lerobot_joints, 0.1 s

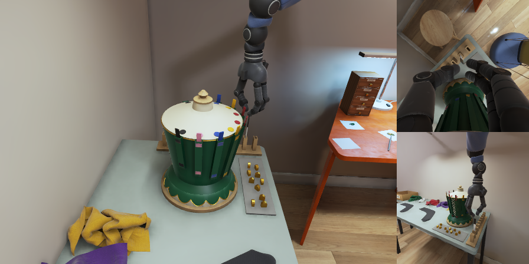R joints 117 32 -127 106 -66 18 -9, 746 -208 196, -5 -3 -100, -98 20 4, 12, tips 0 -18 176, 15 17 178, -15 16 178. Torso joints 719. Base. Camera 371 604 619, 51 -69 -52, -79 -61 3
{"j1.pos": 117.2, "j2.pos": 32.1, "j3.pos": -127.1, "j4.pos": 106.0, "j5.pos": -66.0, "j6.pos": 17.7, "j7.pos": -8.9, "grip.pos": 8, "thumb_x.pos": 0.0, "thumb_y.pos": -17.8, "thumb_z.pos": 176.1, "index_x.pos": 15.2, "index_y.pos": 16.6, "index_z.pos": 178.0, "middle_x.pos": -15.2, "middle_y.pos": 16.3, "middle_z.pos": 178.1, "t1.pos": 719.1, "forward.pos": 0.0, "left.pos": 0.0, "turn_left.pos": 0.0}

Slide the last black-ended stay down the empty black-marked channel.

{"j1.pos": 117.0, "j2.pos": 32.1, "j3.pos": -127.2, "j4.pos": 106.0, "j5.pos": -65.8, "j6.pos": 17.5, "j7.pos": -8.8, "grip.pos": 8, "thumb_x.pos": 0.0, "thumb_y.pos": -17.7, "thumb_z.pos": 176.0, "index_x.pos": 15.2, "index_y.pos": 16.5, "index_z.pos": 178.0, "middle_x.pos": -15.2, "middle_y.pos": 16.7, "middle_z.pos": 178.2, "t1.pos": 719.0, "forward.pos": 0.0, "left.pos": 0.1, "turn_left.pos": 0.0}
